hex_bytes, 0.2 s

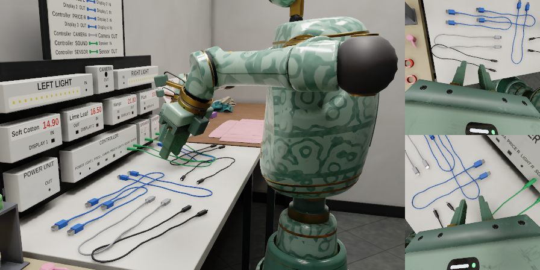R -128 306 1307, -37 86 -35, -71 -2 70, 28. L -69 223 841, -39 87 30, 59 -1 81, 28. Base. Camera 425, 0 22 98, 100 0 0

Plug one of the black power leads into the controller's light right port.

7D37088518E0807672BE4800800800800800800BE7800800800
